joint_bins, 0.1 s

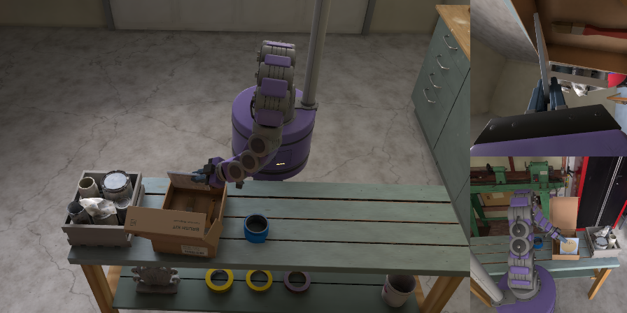R joints 9 14 -3 30 119 -19 -49, 367 -283 167, -31 -76 -57, 92 -9 -37, 12. Torso joints 190. Base. Camera 1392 -115 1288, -71 -2 -70, -3 100 0

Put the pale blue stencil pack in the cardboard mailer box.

129 130 126 128 128 129 132 25 127 128 128 128
